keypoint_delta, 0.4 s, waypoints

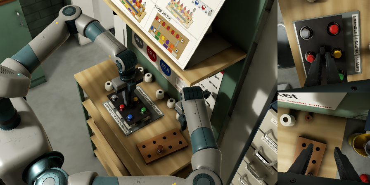R 196 1111 702, 7 100 5, 55 0 -84, 56. L -54 1125 885, 0 100 0, 84 0 54, 12. Base. Camera 1202, -1 77 64, 100 1 0

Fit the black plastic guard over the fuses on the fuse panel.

R500500500500500499500500499 L500507500491500494510500506 B500500500
